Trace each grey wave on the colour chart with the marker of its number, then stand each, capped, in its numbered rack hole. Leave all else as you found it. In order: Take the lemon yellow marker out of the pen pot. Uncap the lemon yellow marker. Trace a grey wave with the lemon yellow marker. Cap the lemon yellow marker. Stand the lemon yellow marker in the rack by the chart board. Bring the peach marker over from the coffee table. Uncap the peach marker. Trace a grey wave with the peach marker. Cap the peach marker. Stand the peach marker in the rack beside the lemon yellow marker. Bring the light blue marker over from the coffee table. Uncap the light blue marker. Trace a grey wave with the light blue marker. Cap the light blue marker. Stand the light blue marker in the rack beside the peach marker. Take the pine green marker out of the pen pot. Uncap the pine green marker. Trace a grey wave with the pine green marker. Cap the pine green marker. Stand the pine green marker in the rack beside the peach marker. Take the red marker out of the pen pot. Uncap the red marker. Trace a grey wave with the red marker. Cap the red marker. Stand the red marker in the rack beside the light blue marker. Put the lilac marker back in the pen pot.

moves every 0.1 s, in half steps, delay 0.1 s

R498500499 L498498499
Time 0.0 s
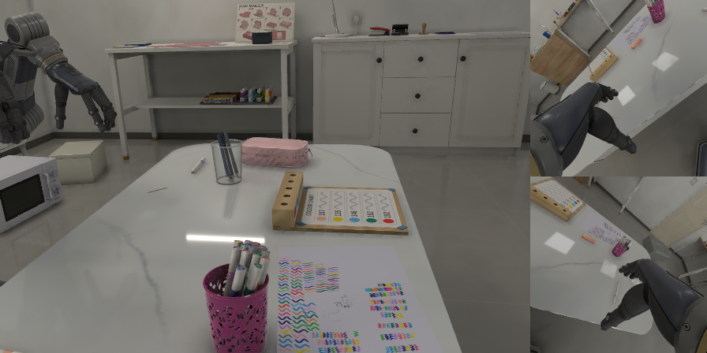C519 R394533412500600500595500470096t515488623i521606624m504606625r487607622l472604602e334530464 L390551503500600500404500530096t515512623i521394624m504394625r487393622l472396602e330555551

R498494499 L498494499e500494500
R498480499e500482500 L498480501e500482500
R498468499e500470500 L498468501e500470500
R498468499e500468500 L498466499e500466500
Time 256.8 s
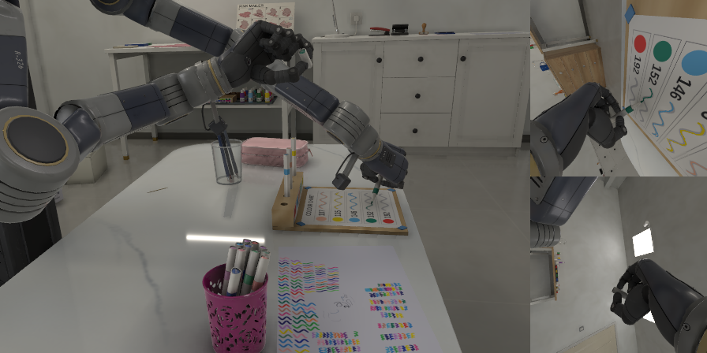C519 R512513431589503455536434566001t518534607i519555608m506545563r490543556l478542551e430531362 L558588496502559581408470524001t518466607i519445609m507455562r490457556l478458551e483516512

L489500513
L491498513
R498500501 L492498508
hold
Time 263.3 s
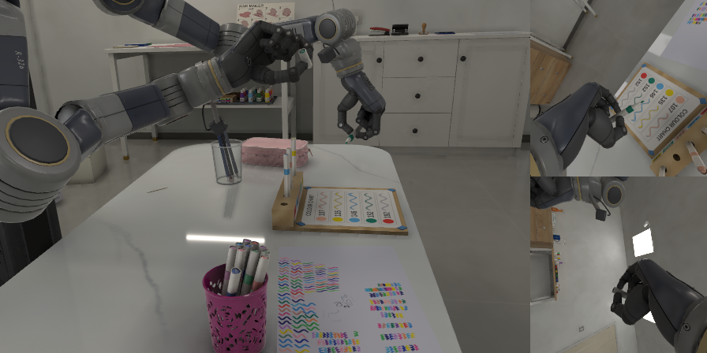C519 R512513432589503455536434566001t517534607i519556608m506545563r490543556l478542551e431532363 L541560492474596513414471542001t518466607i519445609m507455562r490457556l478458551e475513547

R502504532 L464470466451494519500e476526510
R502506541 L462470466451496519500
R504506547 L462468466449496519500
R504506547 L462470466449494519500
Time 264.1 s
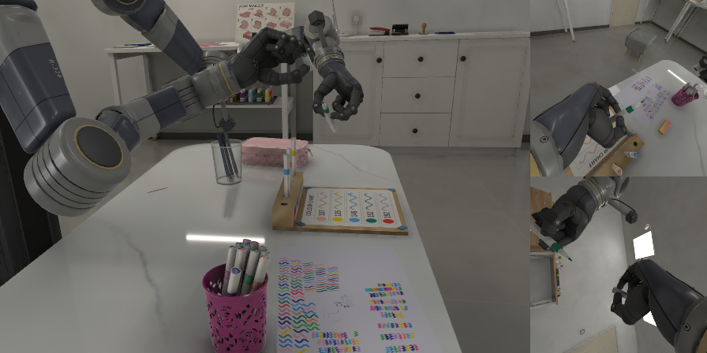C519 R515516449589503455536434566001t517534607i519556608m506545563r490543556l478542551e439538378 L525547475453571448417483553001t518466607i519445609m507455562r490457556l478458551e461530548

R504518530 L472472470468496512500
R505516519 L482480478481498507500
R503512510 L490486486492500502500
R501506504 L494492493498500501500
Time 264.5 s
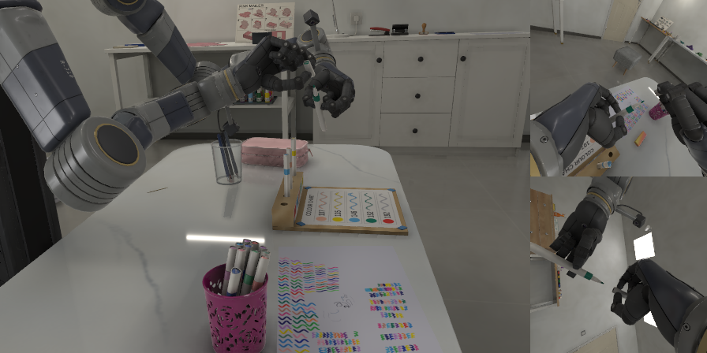C519 R516520456589503455536434566001t517534607i519556608m506545563r490543556l478542551e441539385 L519540467448551431417489554001t518466607i519445609m507455562r490457556l478458551e455536545

hold
hold
hold
R498500499
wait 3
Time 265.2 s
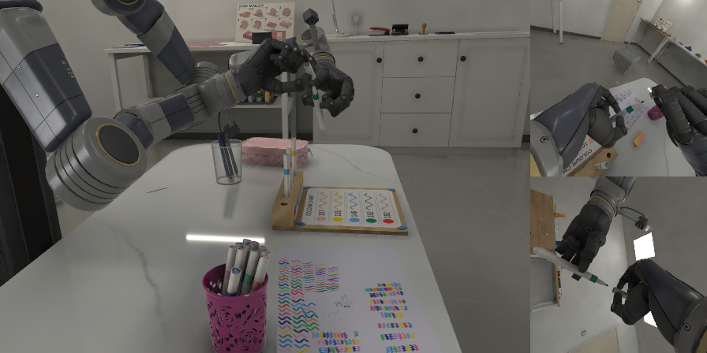C519 R516521456589503455536434566001t517534607i519556608m506545563r490543556l478542551e441539385 L519540467448550431417489554001t518466607i519445609m507455562r490457556l478458551e455536545

L499494498
L499492496502500499500
R498498499 L497490495504500499500
L497490495505500497500
L497490495
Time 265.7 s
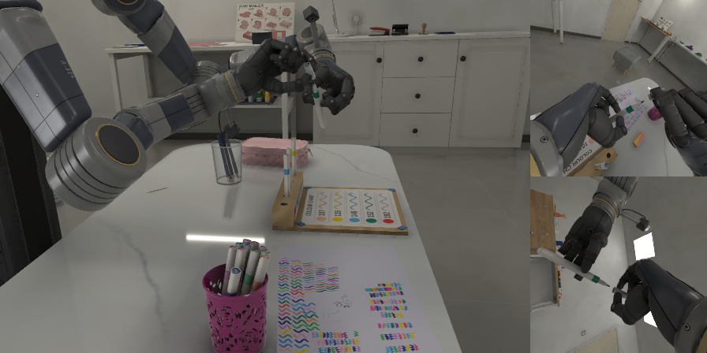C519 R516521456589503455536434566001t517534607i519556608m506545563r490543556l478542551e441539385 L519539467448551431417489554001t518466607i519445609m507455562r490457556l478458551e456536545

L497492497502500499500
R500502500 L497492497
R501504502 L497492495
R499504504 L497494495
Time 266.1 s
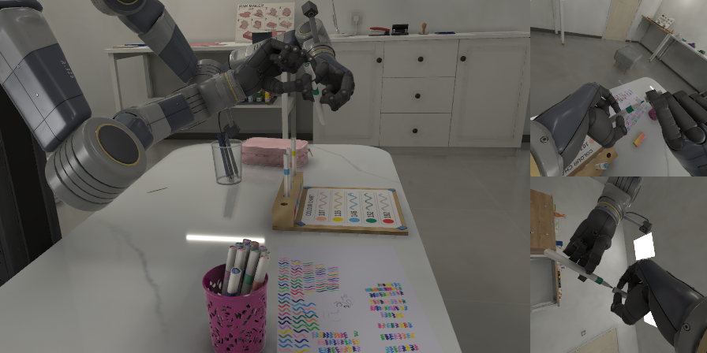C519 R516521456589503455536434566001t517534607i519556608m506545563r490543556l478542551e441539385 L519537466449553432417488554001t518466607i519445609m507455562r490457556l478458550e457535545

R499504502 L497494497
R501504502 L497494497
R501504502 L497494495
hold
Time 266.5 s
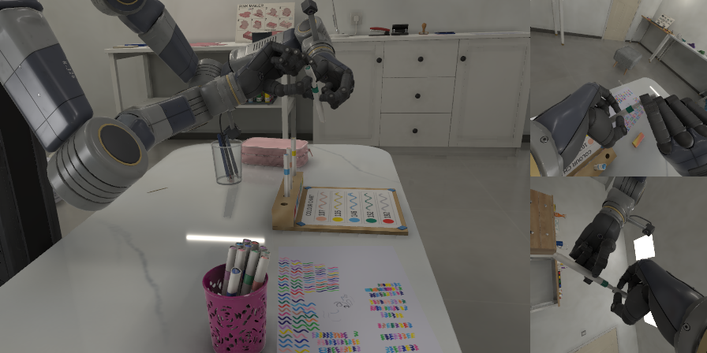C519 R517522457589503455536434566001t517534606i519556608m506545563r490543556l478542551e442539386 L518536465449553432417488554001t518466607i519445609m507455562r490457556l478458551e457535545

R498500501 L498496499
hold
hold
R498500501 L498498499
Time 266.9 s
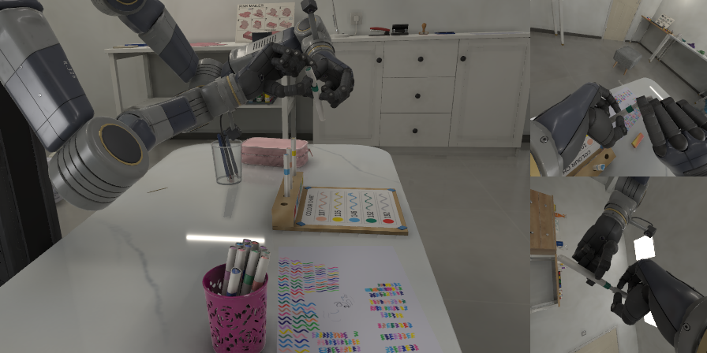C519 R517523458589503455536434566001t517534606i519556608m506545563r490543556l478542551e442539386 L518535465449553432417488554001t518466607i519445609m507455562r490457556l478458551e457535545

R498502501 L497496497
R501502502 L497496497
R501502502 L497496497
hold
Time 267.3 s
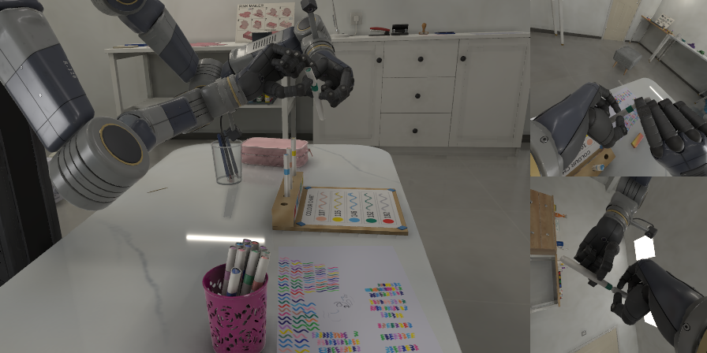C519 R517523458589503455536434566001t517534606i519556608m506545563r490543556l478542551e442539387 L518535464449553432417488554001t518466607i519445609m507455562r490457556l478458551e458535545

hold
L498498499
hold
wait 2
Rt502512494i502488492m500500502r500500501l501499501 L498498499t501487493i502512492m500500502r500500501l501500501
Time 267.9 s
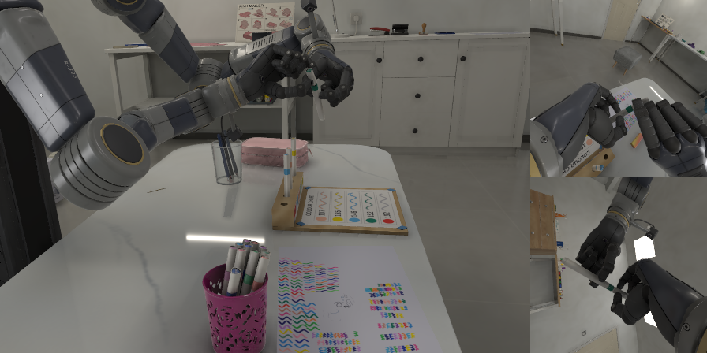C519 R517523458589503455536434566001t517534606i519556608m506545563r490543556l478542551e442539387 L518535464449553432417488554001t518466607i519445609m507455562r490457556l478458551e458535545

R498500501t503520488i504481486r500499502l501499502 Lt502479487i504519486l501501502
Rt504526483i505477480m500500501r500500501l500500501 L498496499t503474482i505523480l501500501
R500502500 Li505524480m499500500
R501502502i505477481m500500499r500501499l500501499 L497496497t504474482m500500499r500500499
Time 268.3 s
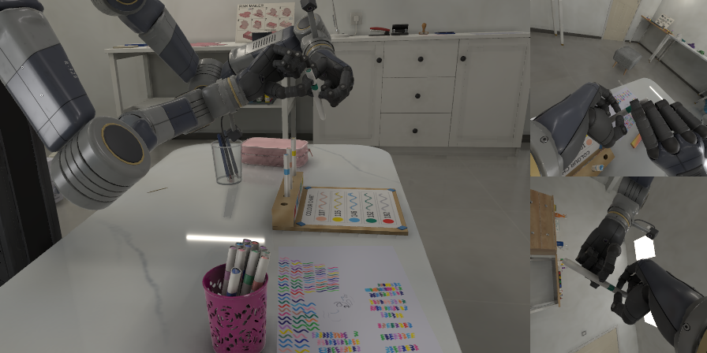C519 R517523458589503455536434566000t517535606i519555608m506545564r490542557l478541552e442539387 L518534464449553432417488554000t518465606i519445608m507455564r490457557l478459552e458535545

R499504502t505525483 L495494495l500500499
R499504502503500497500m500500499 L495492495499502496500m500500499
R499506504507500496500 L494492493497504495500
R502508506509500496500 L494490491497504495500
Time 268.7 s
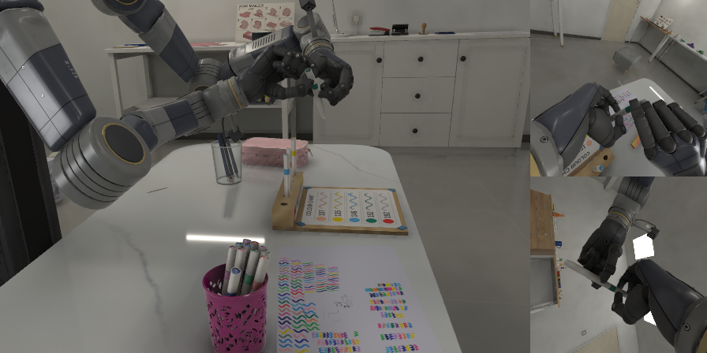C519 R518524458589503455535432565000t516536606i519555608m506545563r490543557l478542551e442539388 L518534464449554433417490554000t517464606i519445609m507455563r490457556l478459551e458535545

R502510506509500496500 L494490491497506495500
R502512506509500496500 L491488490497506495500
R502512508509500496500 L489488488497506495500
L489488488497504497500
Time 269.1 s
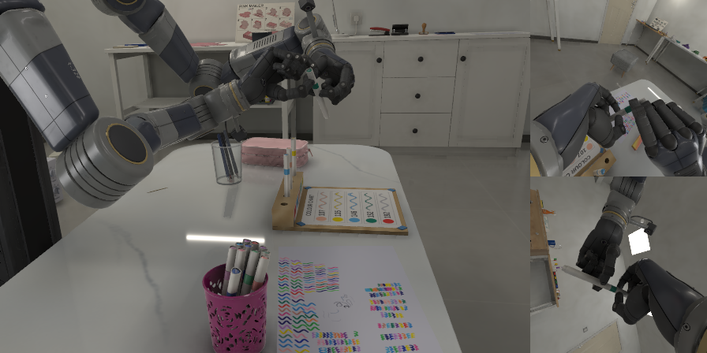C519 R518524459589502455532426559000t515536606i519555608m506545563r490543556l478542551e442540390 L518534464449554433418494557000t517464606i519445609m506455563r490457556l478459551e458535545

Rt507525482 L489488488
hold
R502512506
L489490490
R499506502487498507500e504492491 L492496494503498503500
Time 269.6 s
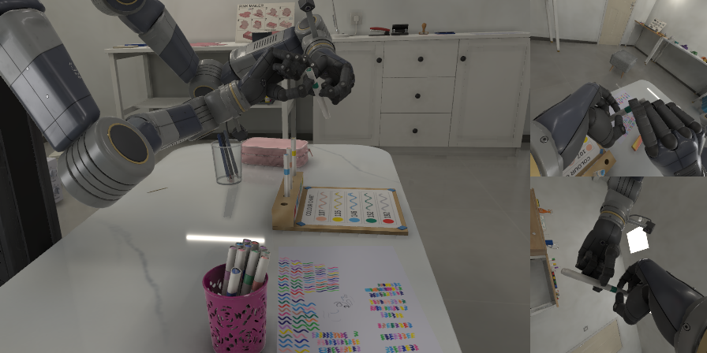C519 R518524459589502455532425558000t514537606i519555608m506545563r490543556l478542551e442540390 L518533463449554433418494557000t516464606i519445609m506455563r490457556l478459551e458535544

R498500499476498512500 L493500498506494509500
R497496495482500509500 L496500499506494507500
L498502501
R497496497 L501502502
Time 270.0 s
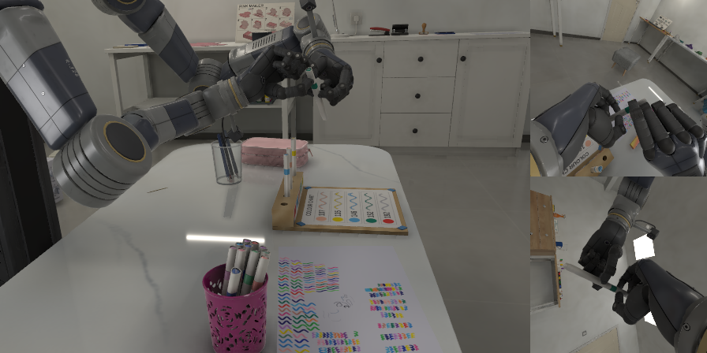C519 R517524459589503455535434566000t515536606i519555608m506545563r490543556l478542551e442539387 L518534463449553432417489554000t517464606i519445609m506455563r490457556l478459551e458535545

L501504504502500499500
hold
hold
R497494497
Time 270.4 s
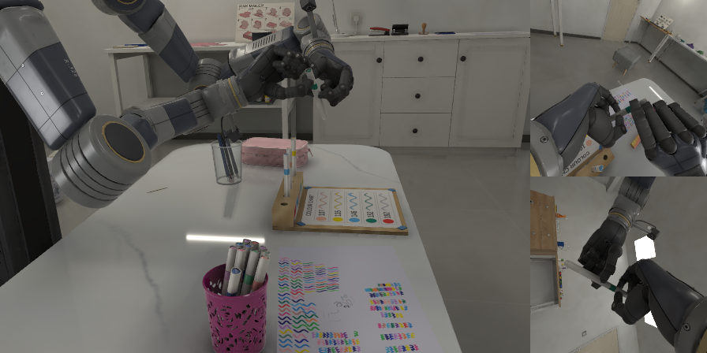C519 R517524458589503455536435567000t517536606i519555608m506545563r490543556l478542551e442539387 L518534464449553432417489554000t518464606i519445609m506455563r490457556l478459551e458535545

Rt504525482r499500499
Rt502519487i504481486r500500499 Lt503476483i506523481
Rt501507496i502493496r500500499 Lt502480487i505520486m500499499r499499499l500499500
Rt501499500i500501500r500500501 Lt501484490i503516489
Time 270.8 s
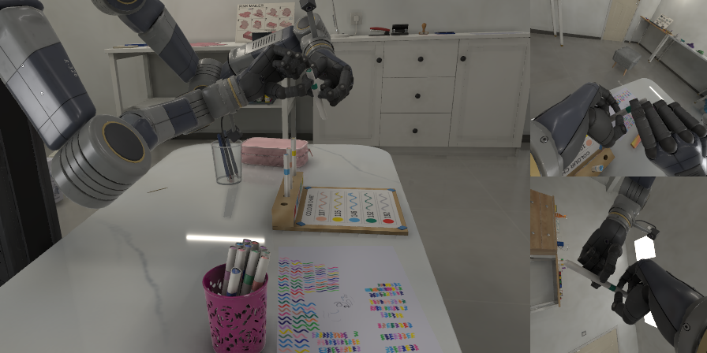C519 R517524458589503455536435567000t516536606i519555608m506545563r490543556l478542551e442539387 L518534464449553433417489554000t518464606i519445609m506455563r490457556l478459551e458535545

Rt500498500i499502500 Lt501489493i503512492
Rt500497500i499503500 Lt500491495i502511494
Rt500496500i499504500 Lt500492496i502509495
Rt500493500i499509499m500499505r500500502l501498502 Lt500493496i502508495
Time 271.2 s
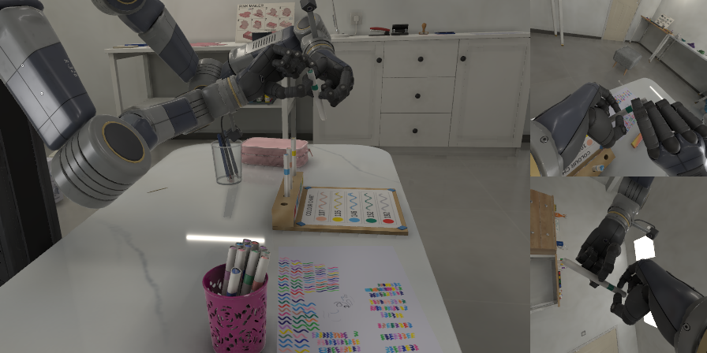C519 R517523458589503455536434567004t517533606i519558608m506545563r490543557l478542551e442539387 L518535464449554433417489554000t518465606i520445609m506454562r489456556l478458551e458535545

Rt500495500i499507500m500498507r500497504l500499503 L498498499t500493497i500507496
Rt500499500i499504500m500498508r500499504l500499504 Lt500494497
Rm500500506l500499503 Li500506496
R496500501t500496500i500505500m500501504r500500502l501497504 Lt501494497m500501501
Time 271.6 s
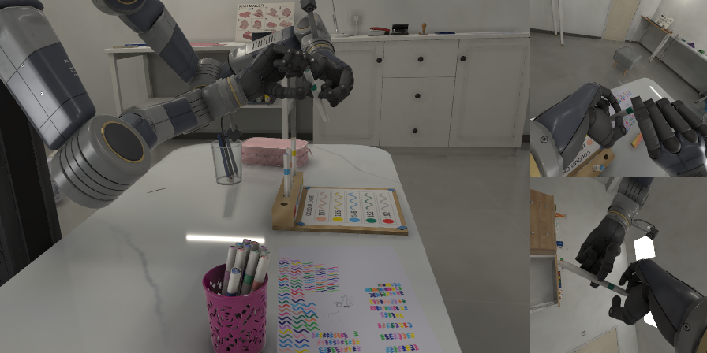C519 R517523458589503455536434567011t517528607i517566608m506543571r490541561l478541555e442539387 L518535464449554433417489554001t517466607i520445609m506454562r489456556l478458551e458535545

R487498505t499491500i499509500r500500502l501498503
R476498510r500500502 Li500506497l501501500
R461498516m500500501r500500502l500500501 Lt501495498r500501500l501501501
R454498520r500500502l500500501 Lr500501501
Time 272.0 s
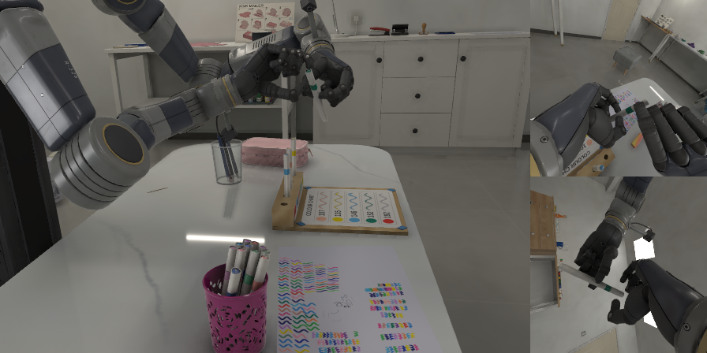C519 R514523460589503455536434567024t516520607i517574608m506544573r490541563l479538558e442539388 L518535464449554433417489554001t517466607i519445609m506455563r489456556l478458551e458535545

R459498519 Lm500500501
R471498514r500499501l500501501
R483498506r500499501 Li501505497
hold
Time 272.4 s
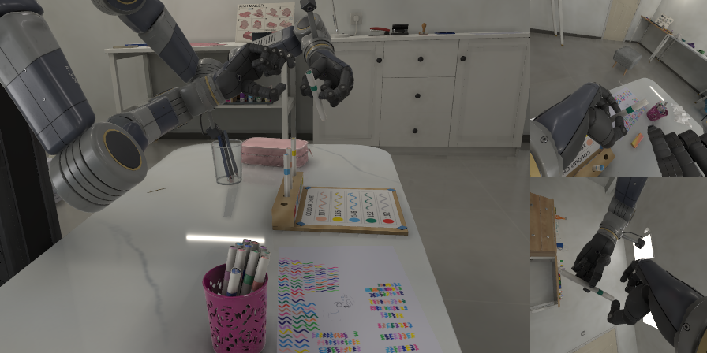C519 R506523464589503455536434567025t516519607i516574608m506544574r490541565l478539559e440542391 L518535464449554433417489554001t517466607i519445609m506455564r489457557l478459551e458535545

Rr500500501
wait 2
Rt501498504i500503505m500500504
Rt501491513i501513514m499504522
Rt502480517i502524516m498525543
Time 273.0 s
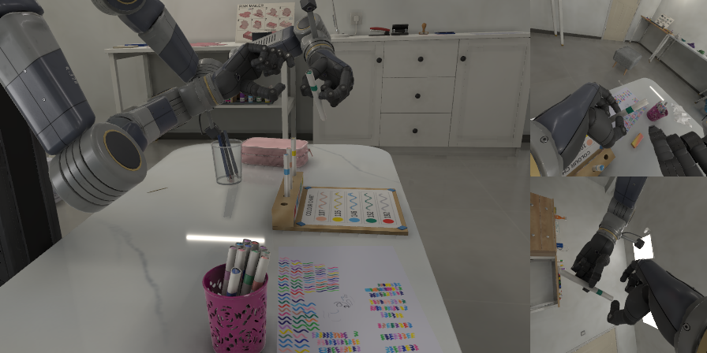C519 R506523464589503455536434567027t517518609i516577612m506543577r490540566l478539560e440542391 L518535464449554433417489554001t517466607i518445609m506455564r489457557l478459551e458535545

Rt499473511i504526509m500549543
Rt499478504i506513503m501557527
Rt498488500i506506500m502536508
Rm501519501
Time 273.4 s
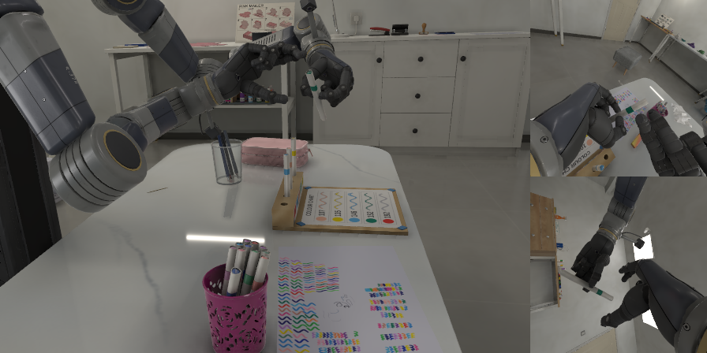C519 R506523464589503455536434567095t517490624i521604625m506595626r490540566l478539560e440542391 L518535464449554433417489554001t517466607i518445609m506455564r489457557l478459551e458535545

Rt499499500
Rt499505501i500496500m500495500
R498496499505498503500t499511501i500489500m500489500
R498492499510496508500t500513501m500489500
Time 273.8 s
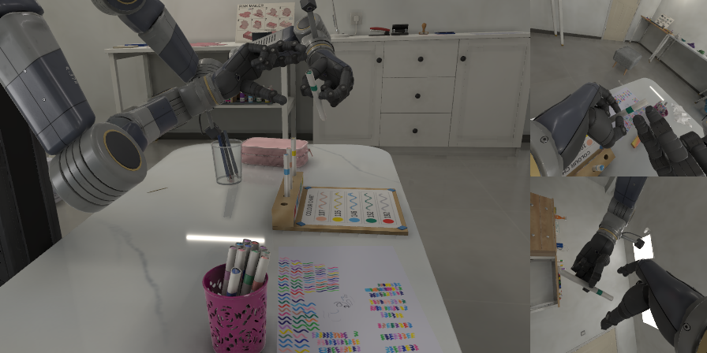C519 R506523464589503455536434567096t515489623i524602626m506604626r490540566l478539560e440542391 L518535464449554433417489554001t517466607i518445609m506455564r489457557l478459551e458535545

R497488497519494516500t500511501i500494499m500488500 L498498501
R496484493524492521500i500492499m500488500
R496482493526492522500i500489500m500488500 L499498502
R498480492529492524500t500502498i500489500m500488500e496504499
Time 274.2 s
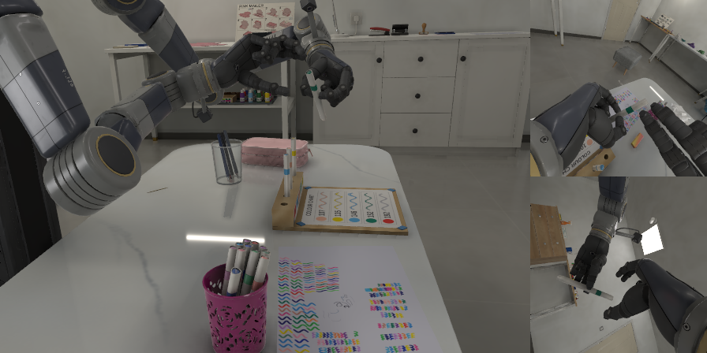C519 R506521463590521462541430558068t515504626i524588625m506586626r490540566l478539560e438543391 L518535464449553433417489554001t517466607i518445609m506455564r489457557l478459551e458535545

R498480492531490523500t500506499i500488500m500488500e498502499 L500498500501502498500
R498480492529490524500t500509500i500488500m500487500 L500498500t499495497
R498482492529492524500t500510500i500488500m500494500 L498498501
R498482492529492524500t500511500i500494500m500495500
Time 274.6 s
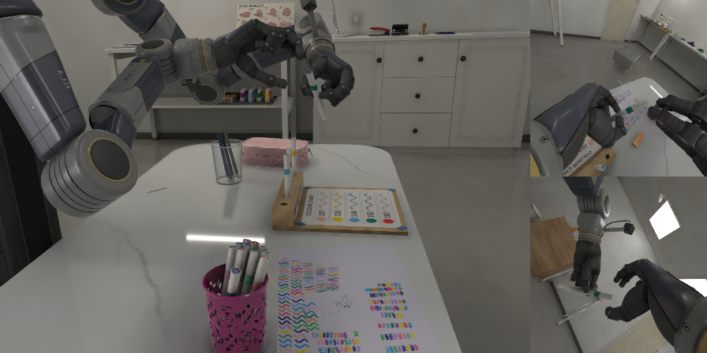C519 R506518462586545475551427545046t515511625i524573626m506571626r490540566l478539560e437544391 L518534465449554433417489555001t517466607i518445609m506455564r489457557l478459551e458534545

R498482492529490524500t500510500i500496500 L499500502
R497482490529490524500t500511500i500499500
R501486489529492524500t500503499i500497499m500497499r500500499 L500498500
R505490488531492523500t500503500i500500499m500499500r500499500 L498498501499500498500
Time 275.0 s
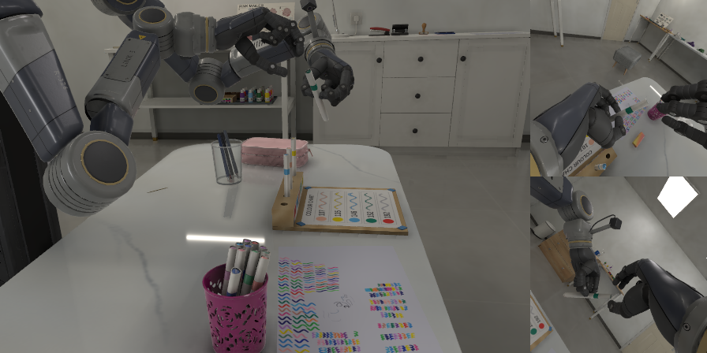C519 R505515461577564493562429533030t515523625i524567626m506568626r490540566l478539560e436544391 L518535465449554433417489555001t516466606i518445609m506455564r489457557l478459551e458534545

R507494486531490523500t500502500i500501500r500499500e502494485 L498498501
R510496483529490524500t500503500i500501501m500501500r500500501e501494481 L499498502
R512498484529490525500e498496484 L500498500500502500500
R512500484529490525500r500501500e495496487 L500498500
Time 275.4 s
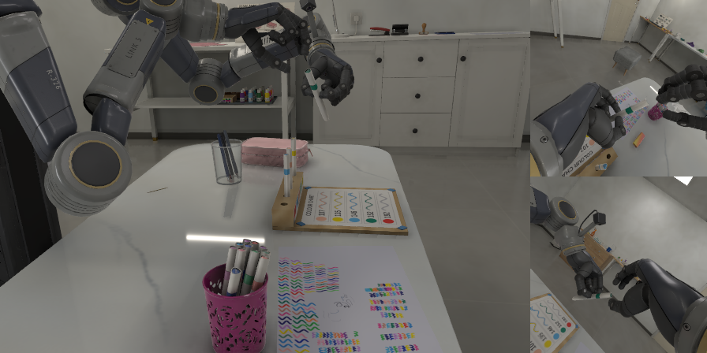C519 R507514459563576514573435522027t515525625i524568626m506567625r490540566l478539559e436543389 L518534466449555433417490555001t516466606i518445609m506455564r489457557l478459551e458535545

R512502484529492524500e494498485 L498498501
R511502485529492524500
R511502485529490524500
R512502484529490524500
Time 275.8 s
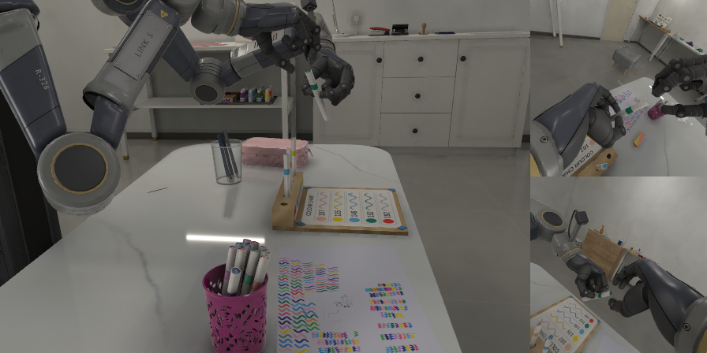C519 R509515457549581533582445515026t515526624i524567626m506567625r490540566l478539559e435543386 L519534466449555434417490555001t516466606i518445609m506455564r489457557l478459551e458534545

R512502484529492524500
R511502487526492522500
R508502490521494517500
R505500495513496511500
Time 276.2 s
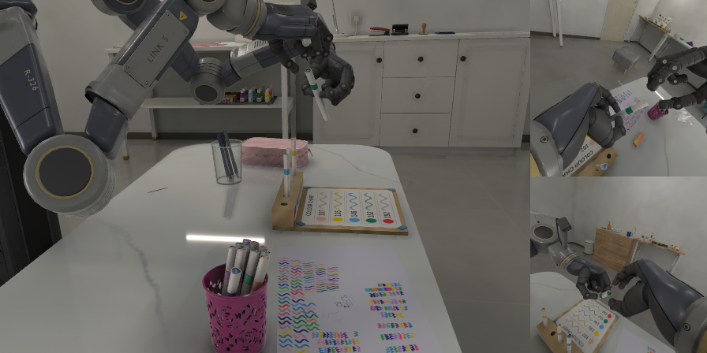C519 R512516454530578555591459510026t515526624i524567626m506567625r490540566l478539559e434542383 L519534466449555434417490555001t516466606i518445609m506455564r489457557l478459551e458534545

R501500498507498504500
hold
R498498499500500500500
hold
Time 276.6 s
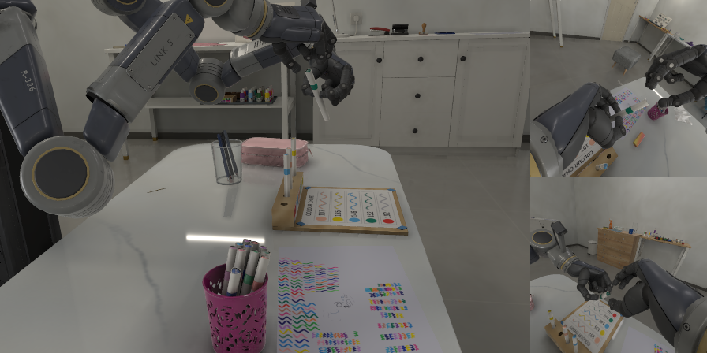C519 R513516454527576559592461509026t515526624i524567626m506567625r490541566l478539559e434542382 L519534466449555434417490555001t516466606i518445609m506455564r489457557l478459551e458534545

hold
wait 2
R496504507497502497500
R495508514493506496500
R495512520490508494500
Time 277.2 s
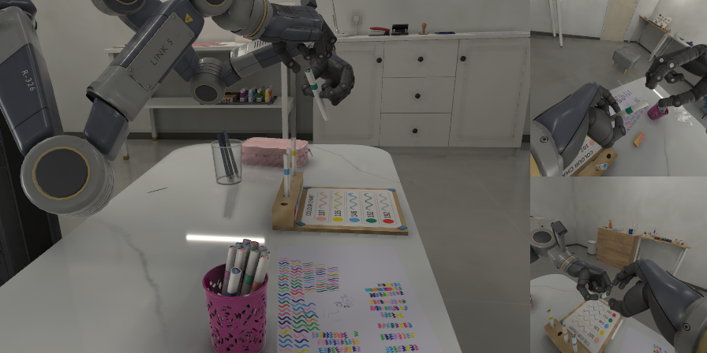C519 R512516454528577558591461509026t515526624i524567626m506567625r490541566l478539559e434543383 L519534466449555434417490555001t516466606i518445609m506455564r489457557l478459551e458534545

R497516521490508492500
R501520520
R504520515498502499500
R504516509
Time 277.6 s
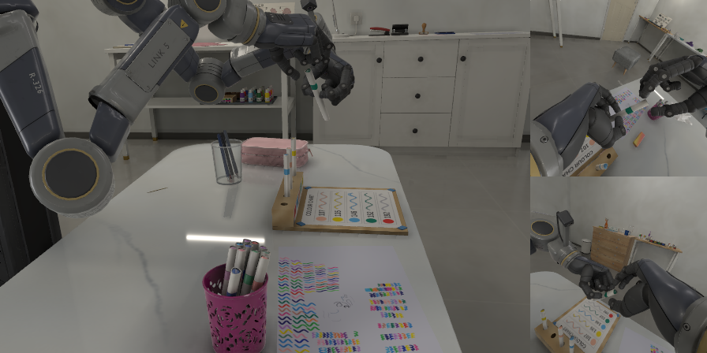C519 R512520459533579551590457507026t515526624i524567626m506567625r490541566l478539559e433544386 L519534466449554434417490555001t516466606i518445609m506455564r489457557l478459551e458534545

R504510507
R501506504
hold
hold
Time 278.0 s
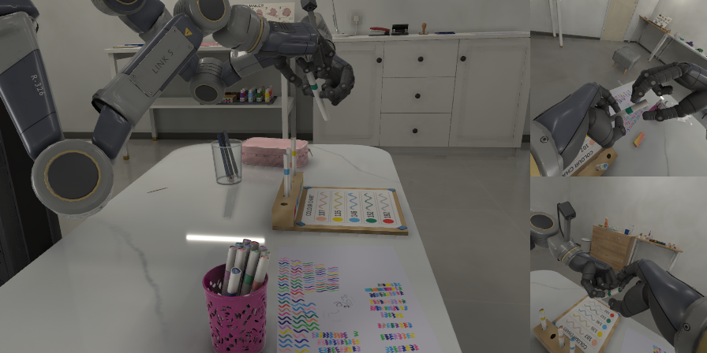C519 R514523460534579551590457507026t515526624i524567626m506567625r490541566l478539559e433545387 L519534466449555434417490555001t516466606i518445609m506455564r489457557l478459551e458534545

Rt500504500i500494500m500496500
Rt500505500m500495500
Rt500505500i500493499m500495500
Rt500504500i500493499m500495500
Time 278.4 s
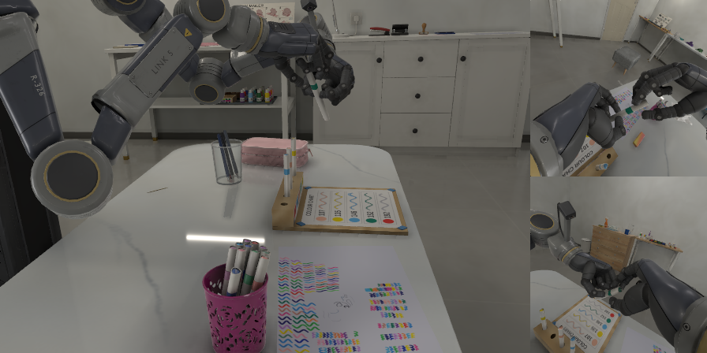C519 R514523460534579551590457507018t515530624i524562626m506563625r490541566l478539559e433545387 L519534466449554434417490555001t516466606i518445609m506455564r489457557l478459551e458534545

Rt500504500i500494500m500495500
Rt500504500m500495500
Rt500504500i500495500m500495500
Rt499505500i500494500m500495500
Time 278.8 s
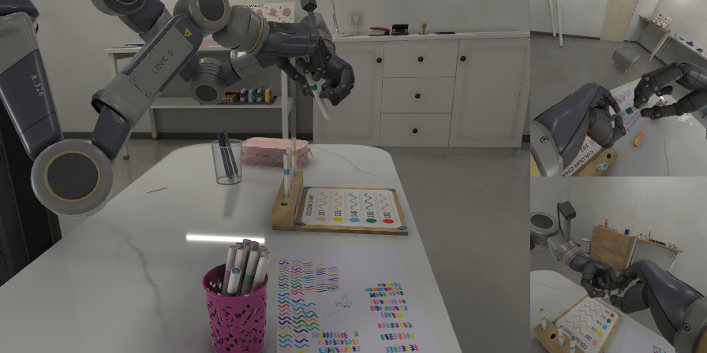C519 R514523460534579551590457507008t516534624i524556626m506558625r490541566l478539559e433545387 L519534466449555434417490556001t516466606i518445609m506455564r489457557l478459551e458534545

Rt500501500i500498500m500499500
Rt500505498i499498498m500498498r500500499
Rt501510496i498497497m500496497r500500497l501500497
Rt501512495i498495497m500495497
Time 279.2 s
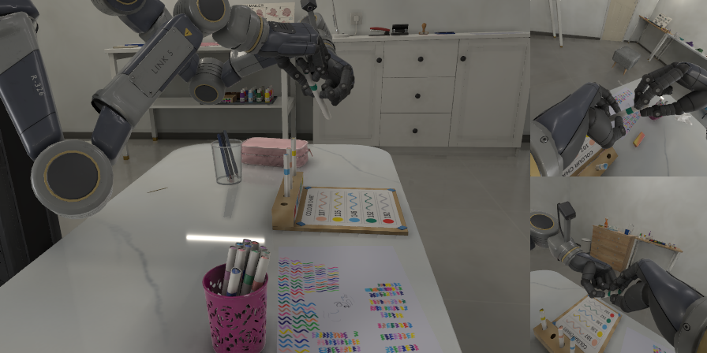C519 R514523460534579551590457507005t515535624i524554626m506556625r490541566l478539559e433545387 L518534466449554434417490556001t516466606i518445609m506455564r489457557l478459551e458534545

Rt501511496r500500497
Rt501509497r500500497l501500498
Rl501500498
Rr500500497l500500498
Rr500500497l500500498
Lt501495498i501506496
